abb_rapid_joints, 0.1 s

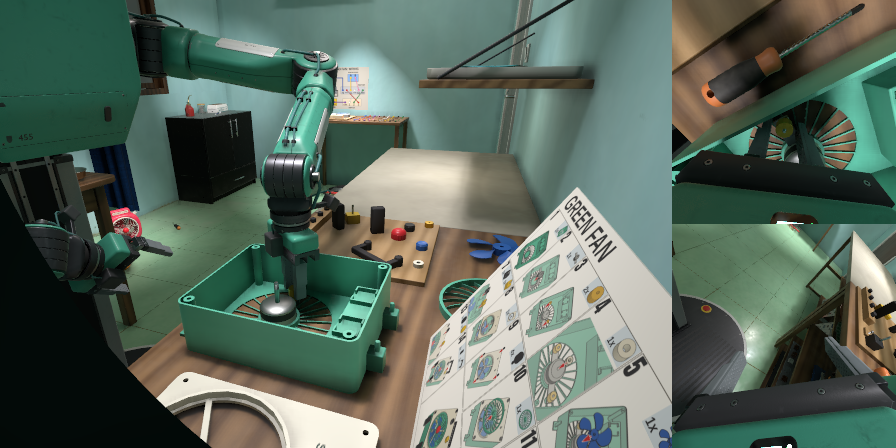R joints -20 6 -17 126 -126 91 -121, 268 -4 792, -13 81 -57, 60 52 61, 110. L joints 80 24 -109 91 80 -68 130, 573 82 792, 0 0 -100, 87 -50 0, 33. Torso joints 655. Base. Camera 922 -406 1153, -44 82 -37, 88 47 -1
T_ROB_R: MoveAbsJ [-20.5,5.9,-17.3,126.2,-126.2,91.4,-120.7], vmax, fine, tool0;
T_ROB_R: g_MoveTo 110.0;
T_ROB_L: MoveAbsJ [80.3,24.0,-108.8,90.6,80.3,-67.6,130.1], vmax, fine, tool0;
T_ROB_L: g_MoveTo 32.9;
Set_torso [655.2];
Set_base [0.0,0.0,0.0];

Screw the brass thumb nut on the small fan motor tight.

T_ROB_L: MoveAbsJ [79.8,24.1,-108.0,90.4,79.8,-68.1,149.7], vmax, fine, tool0;
